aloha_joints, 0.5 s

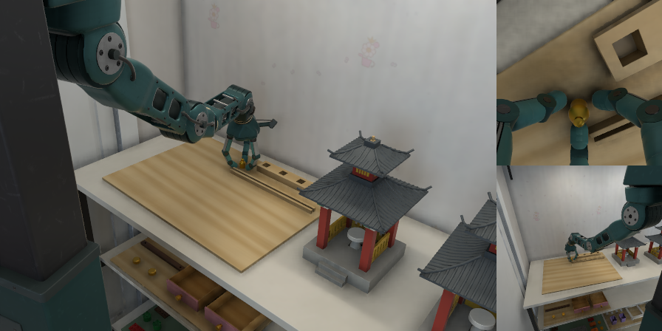R joints 1 44 44 11 -49 163, 671 6 25, 0 0 -100, -98 -20 0, 30, tips 0 -23 153, 20 12 153, -20 12 152. Torso joints 647. Base. Camera -465 -523 732, 79 36 -50, 42 -91 2
[0.017, 0.766, 0.771, 0.187, -0.859, 2.854, 0.20, 0.000, -0.023, 0.153, 0.020, 0.012, 0.153, -0.020, 0.012, 0.152, 0.647, 0.000, 0.000, 0.000]

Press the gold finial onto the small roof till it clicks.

[0.017, 0.766, 0.771, 0.187, -0.859, 2.854, 0.09, 0.000, -0.014, 0.153, 0.012, 0.007, 0.153, -0.014, 0.008, 0.152, 0.647, 0.000, 0.000, 0.000]
